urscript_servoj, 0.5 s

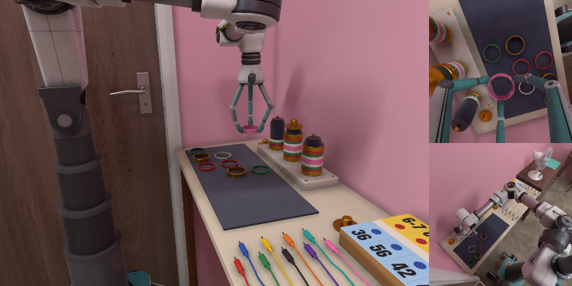R joints 83 17 -99 101 80 -81 -45, 525 55 127, 0 -1 -100, -65 76 0, 53, tips 0 -31 199, 28 17 199, -30 17 199. Torso joints 428. Base. Camera 170 -869 416, 23 92 -32, 97 -25 -4
servoj([1.4431, 0.2913, -1.7215, 1.7594, 1.4029, -1.4185, -0.7904])
rq_move(178)
set_thumb([0.000, -0.031, 0.199])
set_index([0.028, 0.017, 0.199])
set_middle([-0.030, 0.017, 0.199])
set_torso([0.428])
set_base([0.000, 0.000, 0.0000])

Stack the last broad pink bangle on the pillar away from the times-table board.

servoj([1.4913, 0.0368, -1.6501, 1.2232, 1.5083, -1.4669, -1.1435])
rq_move(200)
set_thumb([0.000, -0.019, 0.196])
set_index([0.012, 0.007, 0.196])
set_middle([-0.013, 0.008, 0.195])
set_torso([0.429])
set_base([0.000, 0.000, 0.0001])
